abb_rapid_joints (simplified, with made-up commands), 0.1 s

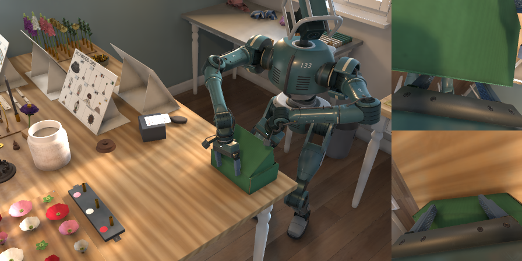R joints 99 8 -116 59 -63 62 -121, 586 -17 69, 7 21 -98, -25 -94 -22, 99. L joints 99 33 -106 103 117 -58 62, 412 25 108, -16 -45 -88, 8 -90 44, 88. Torso joints 298. Base. Camera 1647 609 1109, -66 -49 -57, -60 80 0
T_ROB_R: MoveAbsJ [98.5,8.1,-116.3,59.0,-63.0,62.3,-121.3], v10, fine, tool0;
T_ROB_R: g_MoveTo 99.4;
T_ROB_L: MoveAbsJ [99.2,33.2,-105.6,102.9,117.1,-58.2,62.4], v10, fine, tool0;
T_ROB_L: g_MoveTo 88.1;
Set_torso [297.7];
Set_base [0.0,0.0,0.0];

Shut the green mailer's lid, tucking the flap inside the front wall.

T_ROB_R: MoveAbsJ [98.7,8.0,-115.9,59.3,-62.4,63.0,-121.8], v80, fine, tool0;
T_ROB_L: MoveAbsJ [96.1,33.6,-106.3,100.3,121.0,-58.0,54.2], v150, fine, tool0;
T_ROB_L: g_MoveTo 88.2;
Set_torso [293.8];
Set_base [0.1,0.2,0.0];
